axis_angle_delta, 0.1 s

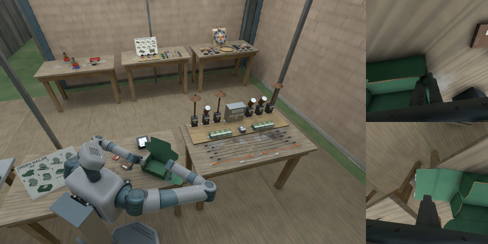R 561 -222 107, 41 1 -91, -2 100 0, 0. L 550 121 42, 48 1 -88, -2 100 0, 9. Base. Camera -248 -691 1474, 68 35 -65, 45 -89 -1

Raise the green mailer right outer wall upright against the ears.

right position: -0.3 -5.8 -2.1; rotation: -0.01 -1.00 0.00 3.6; gripper: 0.0
left position: 0.0 -0.1 -1.1; rotation: -0.42 0.91 -0.03 0.7; gripper: 0.7
base: 0.0 0.0 0.0
